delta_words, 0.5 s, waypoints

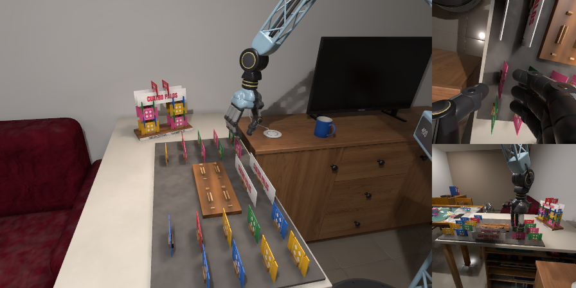R 111 428 920, -10 99 -4, -93 -11 -35, 37, tips 0 -38 176, 30 22 178, 0 22 178, -30 22 178. Base. Camera 552, 1 47 88, 100 -2 0

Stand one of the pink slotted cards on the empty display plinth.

R left 9 down 20 away 7 cw 8 tipleft 1 close 22t500519497i500492498m500492498r500492498 B500500500
